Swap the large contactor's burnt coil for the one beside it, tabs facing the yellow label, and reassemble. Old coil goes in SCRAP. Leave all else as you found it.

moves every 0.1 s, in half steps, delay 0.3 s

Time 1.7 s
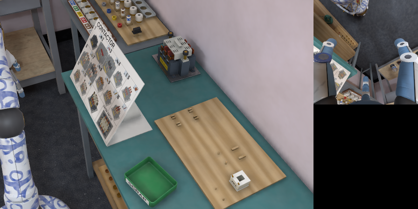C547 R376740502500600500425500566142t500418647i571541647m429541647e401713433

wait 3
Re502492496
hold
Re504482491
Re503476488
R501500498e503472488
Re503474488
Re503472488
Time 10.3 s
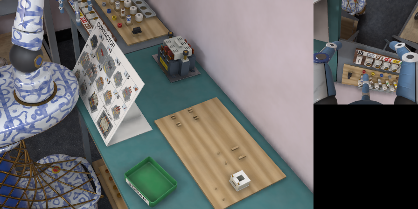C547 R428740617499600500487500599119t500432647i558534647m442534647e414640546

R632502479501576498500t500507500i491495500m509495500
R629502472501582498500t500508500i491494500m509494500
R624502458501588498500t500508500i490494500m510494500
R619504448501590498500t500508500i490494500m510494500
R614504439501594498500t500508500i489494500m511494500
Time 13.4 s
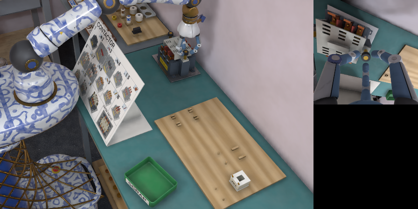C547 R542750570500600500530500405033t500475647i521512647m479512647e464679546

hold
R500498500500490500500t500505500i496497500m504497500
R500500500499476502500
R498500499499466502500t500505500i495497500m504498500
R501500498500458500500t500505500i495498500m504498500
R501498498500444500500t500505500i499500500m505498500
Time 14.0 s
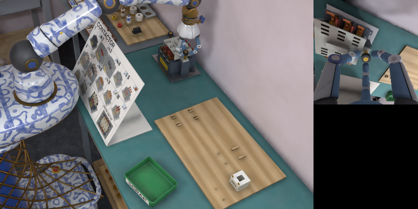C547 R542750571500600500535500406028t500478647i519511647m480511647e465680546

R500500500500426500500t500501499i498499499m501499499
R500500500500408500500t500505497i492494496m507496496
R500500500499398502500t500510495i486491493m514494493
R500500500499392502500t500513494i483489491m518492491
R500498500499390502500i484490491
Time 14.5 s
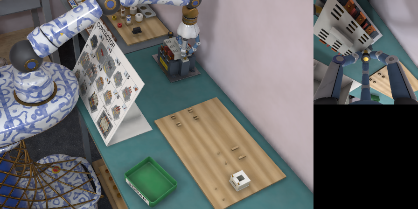C547 R542751571500600500578500437022t500482647i516510647m482509647e465679544

R500498500499390502500m517493491
R500498500499392502500
R500498500500392500500m517494491
R500498500502390501500
R500498500499390502500
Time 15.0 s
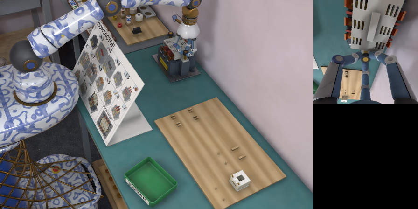C547 R542751570500600500595500531019t500483646i515508646m483508646e467679541

R500500500499390502500
R500500500499390502500
R500498500500390500500
R500500500500392500500
R500500500499392502500
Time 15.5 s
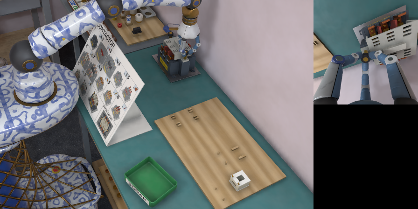C547 R542750570500600500525500597019t500483646i515508646m484508646e468678538

R500500500499390502500
R499500502500390500500
R499500502500390500500
R499500502499392502500
R499500502499404502500
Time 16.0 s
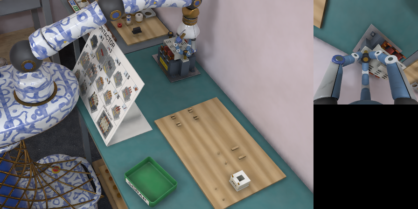C547 R542750570500600500431500573019t500483646i515508647m484508646e469678535

R499500502500422500500
R499500502500454500500
hold
hold
hold
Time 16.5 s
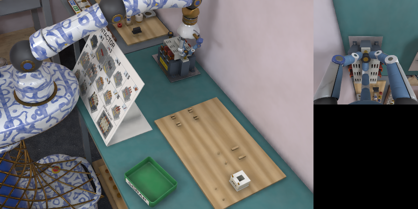C547 R542750570500600500400500497019t500483646i515508647m484508646e470679533

R498500499502516501500t500506497i491495496m508497496
R498500499502534501500t500501500i499500500m501500500
R500500500500554500500t500499500i500501500m499500500
R499500502500570500500t500499500i501501500m499501500e493498517
R499500502501590498500t500498500i501502500m498501500
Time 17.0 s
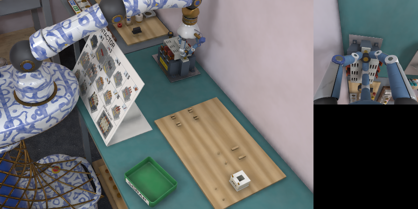C547 R542750570500600500400500502020t500482646i516507647m484509646e470679533

R500498500499606497500i501502500m498501500
R501498498498612499500t500499499i501502499
R501500498500612500500i501501499
R500500500501614498500
R498498499501614498500t500499500m499501500
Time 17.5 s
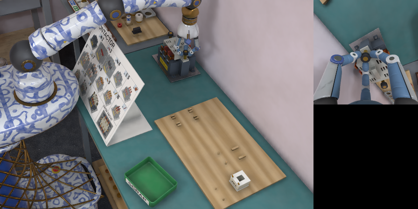C547 R542750570500600500430500571026t500479647i519510647m482510646e469678537

R500498500501614498500
R501500498500614500500i500501500
R500500500500614500500
R500498500501614498500
R500498500501612498500
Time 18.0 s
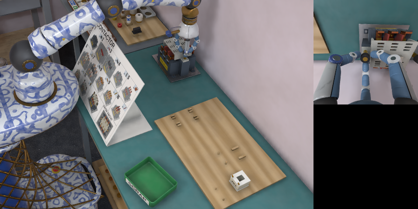C547 R542750570500600500527500596028t500478646i519511646m481511646e467678540

R500498500501612498500
R500500500501614498500
R500500500501614498500
R500500500501614498500
R500498500500614500500
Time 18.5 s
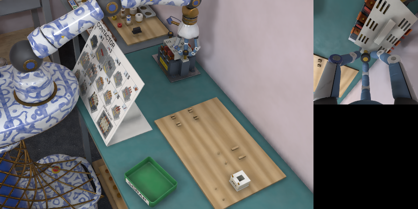C547 R542750570500600500597500525028t500478646i519511646m481511646e466678543

R498498499500614500500
R501500498501610498500
R501500498501598498500
R500500500501578498500
R500500500501546498500
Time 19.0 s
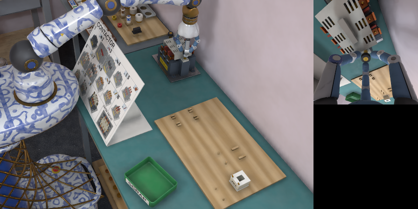C547 R542750570500600499570500429028t500478646i519511646m481511646e465679545

hold
R500498500500502500500
hold
hold
R500500500500492500500t500502500i498499500m502499500
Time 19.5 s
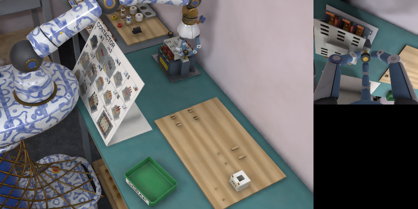C547 R542750570500600500530500404028t500478646i519511646m481511646e464679546

R500500500500482500500t500504500i496497500m504498500
R500500500500470500500
R498500499500456500500t500504500i496497500m504498500
R498500499499436502500t500501500i499499499m501499499
R500500500499418502500t500505498i493495496m507496496
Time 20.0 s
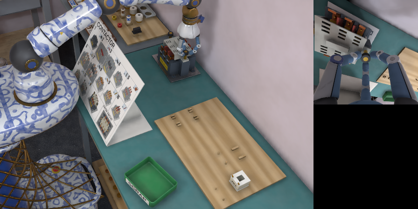C547 R542750570500600500541500409023t500481646i517510647m483510647e464679546

R500500500499404502500t500509495i487491492m513493493
R500498500500396500500t500512494i484489491m516493492
R500498500500392500500
R500498500499392502500i486490492
R500498500499392502500
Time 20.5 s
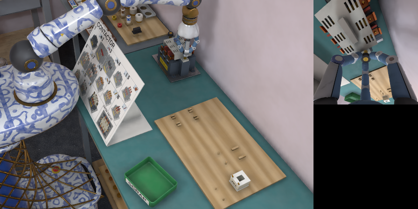C547 R542750570500600500593500463019t500482646i515510646m484508646e465678544

R500498500499390502500
R500498500499390502500i486490492
R500498500499392502500
R498498499500392500500
R498498499502390501500
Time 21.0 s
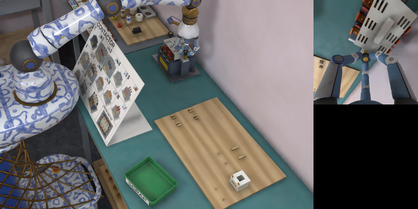C547 R542750570500600500581500559019t500482646i515509646m484508646e467678541

R500498500499390502500
R500500500499392502500i486489492m516495493
R500498500499392502500
R500498500499390502500
R498500499500390500500
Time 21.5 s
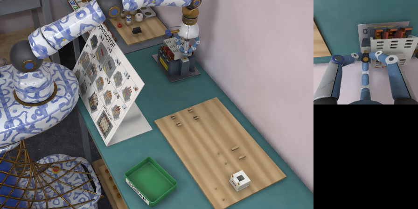C547 R542750570500600500494500600019t500482646i515509646m484508646e468678537

R498500499500392500500
R498500499499392502500e502502496
R500500500499394502500
R500500500500404500500
R500500500500422500500
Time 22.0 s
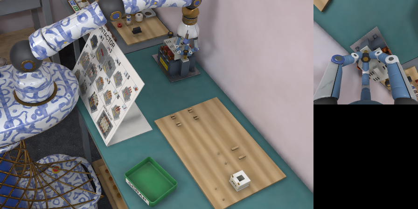C547 R542750570500600500413500549019t500482646i516509646m485508646e469678535

R500500500500454500500
hold
R500500500500498500500
hold
R500500500500502500500t500509496i488492494m511495495
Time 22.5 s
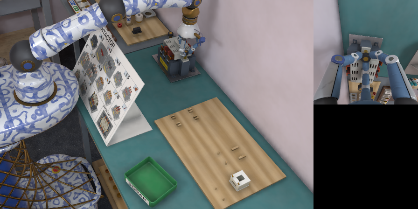C547 R542750570500600500400500494019t500482646i516509646m485509646e470679533

R500500500500516500500t500503499i496497498m504498499
R500500500500532500500t500499500i501500500m499500500
R500500500501552498500t500499500i501501500m499500500
R500500500501570498500t500498500i501501500m498501500
R498500499500590500500
R500498500500604500500
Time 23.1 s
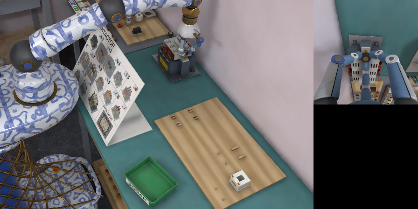C547 R542750570500600500401500511022t500480646i518509647m485509646e470679534

R500498500500612500500
R500498500501614498500
R500500500501614498500i501501500m499500500
R500498500500614500500
R500500500500614500500i501501500m498501500
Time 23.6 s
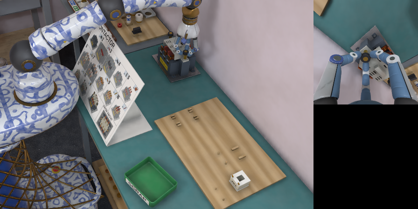C547 R542750570500600500446500584025t500479646i518509647m483510646e468678537

R500500500500612500500t500499500
R498498499501612498500
R500498500501614498500
R500498500500614500500i500501500
R501500498500614500500
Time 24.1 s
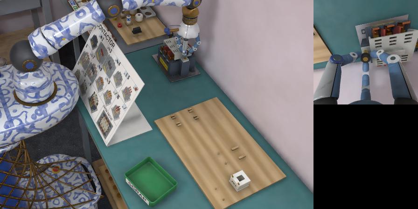C547 R542750570500600500546500589027t500478646i519510647m481511646e467678540

R501500498501614498500
R500500500501614498500
R500498500500614500500
R500500500500614500500
R500500500501612498500
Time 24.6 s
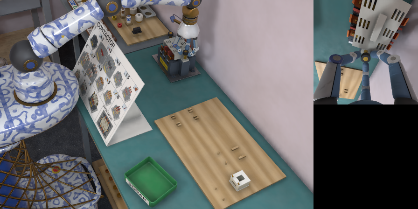C547 R542750570500600500600500504028t500478646i519511647m481511646e466678543

R500500500501610498500
R500498500501598498500
R500500500500580500500
R500500500500546500500
hold
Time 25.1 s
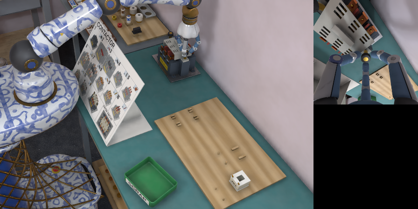C547 R542750570500600500555500417028t500478646i519511647m481511646e465679546

R500498500500502500500
hold
hold
R498500499500492500500t500502500i497498500m502499500
R498500499500482500500t500504500i495497500m504498500
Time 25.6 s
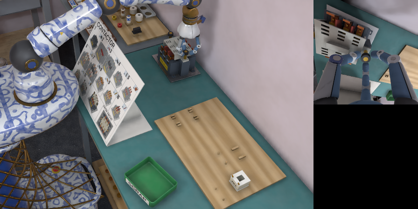C547 R542750571500600500530500404028t500478646i519511647m481511646e465680546

R500498500500468500500t500504500
R501500498500456500500t500504500i499499499m504498500
R500500500500436500500t500501500i498498499m501499500
R500500500500418500500t500505497i492495496m508496496
R500500500499404502500t500510495i486491493m514493492
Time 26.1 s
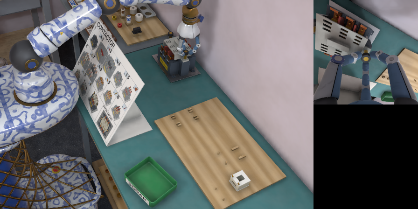C547 R542750570500600500545500411022t500481647i516510647m483510647e465679545

R500500500499396502500t500513494i483490491m518491490
R500498500499392502500i484490491m517492491
R498498499500392500500
R500498500500392500500
R500498500499390502500e500502494
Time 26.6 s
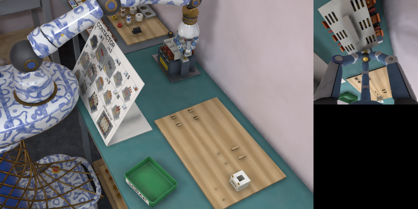C547 R542750570500600500596500473019t500482646i514509646m484508646e466679543

R500498500499390502500
R500500500499392502500
R500500500500392500500
R500500500500390500500
R500500500499390502500
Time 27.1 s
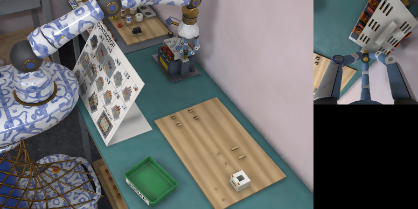C547 R542750570500600500575500566019t500482646i514509646m484508646e467678540

R500500500499392502500
R500500500499392502500i486491492
R500500500500390500500
R500500500500390500500
R500500500499392502500
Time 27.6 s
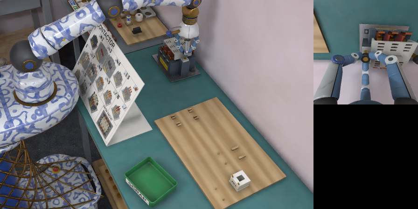C547 R542750570500600500484500599019t500482646i515509646m484508646e468678537

R499500502499392502500
R499500502500394500500
R499500502500404500500
R499500502499422502500
R499500502499454502500
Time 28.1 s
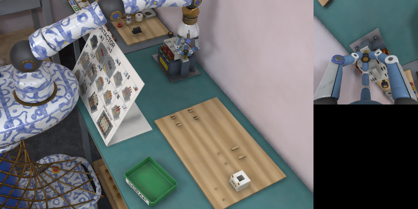C547 R542750570500600500408500540019t500482646i515508646m484508646e469678534

hold
hold
hold
R499500502500516500500t500506497i492496496m509496496
R499500502501534498500t500499500i499500500m501500500
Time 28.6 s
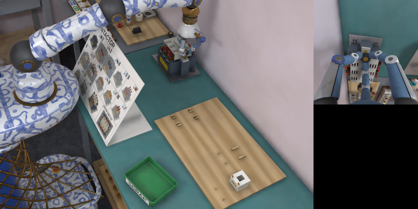C547 R542750570500600499400500494019t500482646i515508646m484508646e470679533

R500500500501552498500i500501500m499500500
R498500499500570500500t500499500i500501500m498500500
R500500500500590500500t500498500i501502500m497500500
R500500500501606498500m498501500
R500498500501612498500
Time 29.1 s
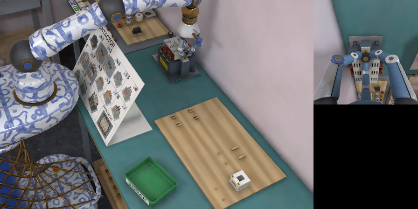C547 R542750570500600500403500523023t500480646i517508647m484510646e469678534

R501498498500614500500
R501500498500614500500i501501500
R500500500501614498500
R498498499501614498500t500499500m499501500
R500498500501612498500
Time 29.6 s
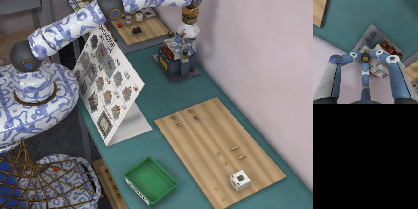C547 R542750570500600500465500594026t500479646i518510647m482510646e468678537

R501500498500612500500
R500500500500614500500
R500498500501614498500
R500498500501614498500
R500498500501614498500
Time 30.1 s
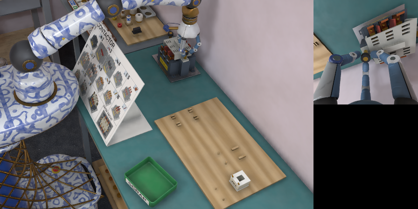C547 R542750570500600500563500577028t500478646i519511647m481511646e467678540

R500500500500614500500
R500500500500614500500
R500500500501614498500
R500500500501612498500
R500498500501610498500
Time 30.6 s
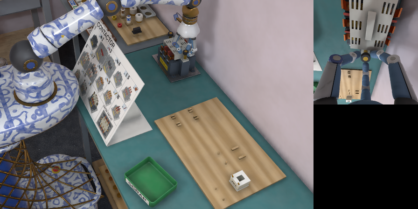C547 R542750570500600500599500483028t500478646i519511647m481511646e466679543

R500500500501598498500
R498500499501580498500e496502516
R500498500500546500500
R500500500500516500500
R501500498
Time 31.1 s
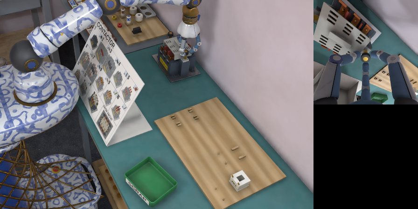C547 R542750570500600500542500409028t500478646i519511647m481511646e464679546

hold
hold
hold
R500500500500492500500t500505500i495497499m504498500
R500500500500482500500
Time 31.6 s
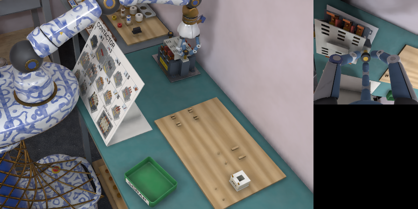C547 R542750570500600500530500404028t500478646i519511647m481511646e464680546

R500498500500470500500t500505500i495497500m504498500
R500498500500456500500t500501500i499500500m501499500
R498500499500436500500t500505497i493496496m507496496
R498500499499418502500t500510495i488491492m513493493
R500500500499404502500t500512494i486490491m515493492
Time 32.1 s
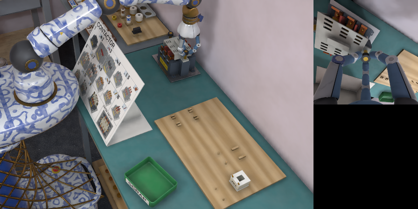C547 R542750570500600500550500413022t500481647i516510647m483510647e464679546

R500498500499396502500t500512494i485489491m516492492
R500498500500392500500m516493492
R500498500500392500500
R500498500499392502500
R500498500499390502500
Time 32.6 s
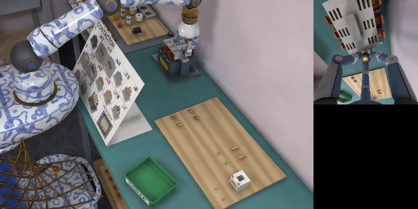C547 R542750570500600500598500482019t500482646i515509646m484508646e466679543

R500498500500390500500
R500498500500392500500i486489491m515494492
R500498500499392502500
R500498500499390502500
R500498500499390502500
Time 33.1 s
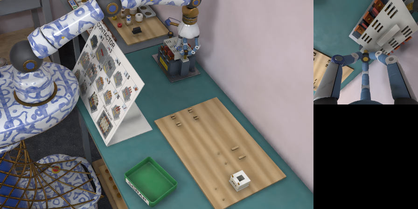C547 R542750570500600500568500573019t500482646i515509646m484508646e467678540

R498498499500392500500
R498498499500392500500
R500498500499390502500
R500500500499390502500i486488491
R500500500500392500500
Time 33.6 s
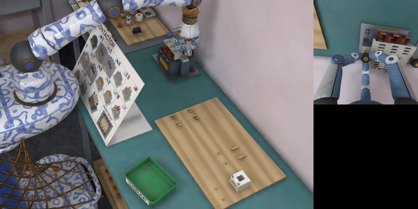C547 R542750570500600500475500597019t500482646i515509646m485508646e468678537

R498498499500392500500
R500498500499394502500
R500500500499404502500
R500500500500422500500
R500500500500454500500
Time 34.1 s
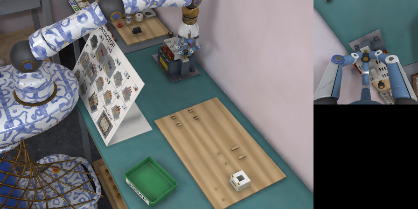C547 R542750570500600500405500531019t500482646i516508646m485509645e470679534

R500500500500482500500
Rt500508496i491491494m509497496
hold
R500500500500504500500t500507497i493493496m507498497
R500500500500516500500t500502499i497498499m502499499
